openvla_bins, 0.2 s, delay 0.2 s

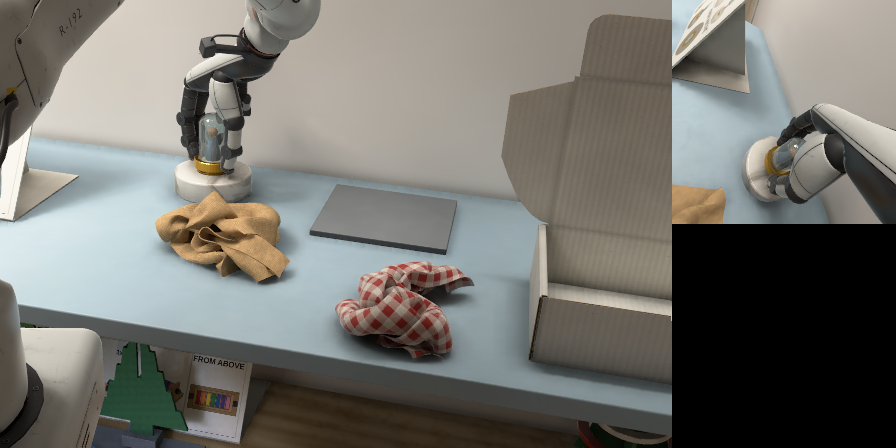R -194 -111 1350, -7 91 40, -66 -35 67, 53, tips 21 29 177, 34 104 178, 9 104 178, -14 57 91, -30 56 83. Camera 531, 6 -91 -41

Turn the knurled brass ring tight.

128 128 128 125 166 146 70 128 128 128 128 128 128 128 127 127 128 129 126 128 129 127
